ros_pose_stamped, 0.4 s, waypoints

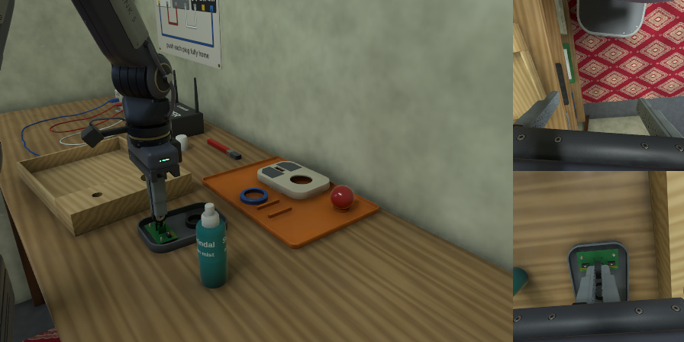R 197 -460 60, 0 0 -100, 99 12 0, 8. L 372 -64 264, 0 0 -100, 0 100 0, 110. Base. Camera -450 -335 419, 82 -39 -42, -44 -90 -1
right_pose: {position: {x: 0.1969, y: -0.4598, z: 0.0599}, orientation: {x: -0.665, y: -0.747, z: 0.000, w: 0.001}}
right_gripper: {position: 0.0078}
left_pose: {position: {x: 0.3720, y: -0.0639, z: 0.2637}, orientation: {x: 0.000, y: -1.000, z: -0.001, w: 0.001}}
left_gripper: {position: 0.1100}
base: {forward: 0.0000, left: 0.0000, turn_left: 0.000}

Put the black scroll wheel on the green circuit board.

right_pose: {position: {x: 0.1973, y: -0.4601, z: 0.0561}, orientation: {x: -0.662, y: -0.750, z: 0.000, w: 0.001}}
right_gripper: {position: 0.0051}
left_pose: {position: {x: 0.3719, y: -0.0636, z: 0.2638}, orientation: {x: 0.000, y: -1.000, z: 0.000, w: 0.001}}
base: {forward: 0.0000, left: -0.0001, turn_left: 0.000}
